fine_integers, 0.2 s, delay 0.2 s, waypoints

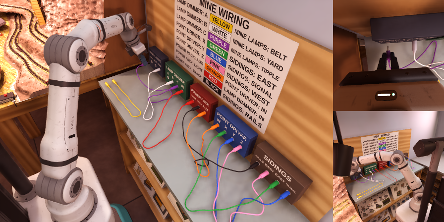R 566 389 92, 33 0 -94, 2 -100 1, 11. Camera 150 -527 727, 36 62 -69, 86 -52 -2
56641,38902,9214,30916,278,5265,1068

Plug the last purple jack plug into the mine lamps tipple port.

57979,38793,9214,30935,430,5302,44
